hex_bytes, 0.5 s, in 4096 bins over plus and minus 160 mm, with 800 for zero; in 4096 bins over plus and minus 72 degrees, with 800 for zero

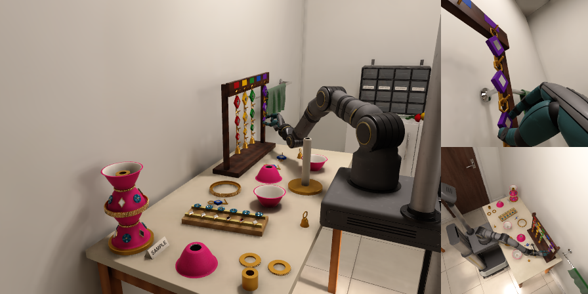R 208 383 1571, -76 15 64, 42 -64 64, 9, tips 13 24 104, 13 53 106, 6 38 55. Base. Camera 537, -1 31 95, 100 3 0

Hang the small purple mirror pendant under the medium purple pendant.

80580E7DD8058057FFD8C7F87A680E7EE86D81B800800800800800800
